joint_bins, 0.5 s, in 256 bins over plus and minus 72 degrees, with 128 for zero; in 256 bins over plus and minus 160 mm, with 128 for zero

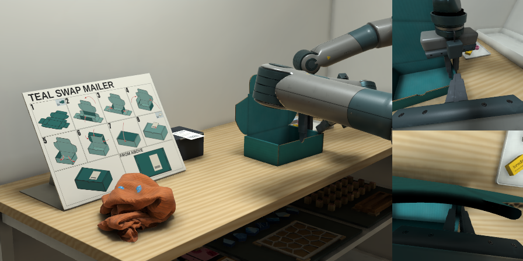R joints 114 28 -124 90 -70 73 -119, 653 -200 26, 0 -7 -100, -15 -99 7, 11. L joints 96 5 -99 116 -145 75 -73, 593 -188 82, 70 -43 -56, -39 -90 21, 0. Torso joints 529. Base. Camera -263 1480 554, 61 -75 -26, -77 -63 1

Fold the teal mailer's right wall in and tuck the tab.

136 136 134 132 134 130 124 60 140 143 134 138 141 125 121 1 129 128 128 128
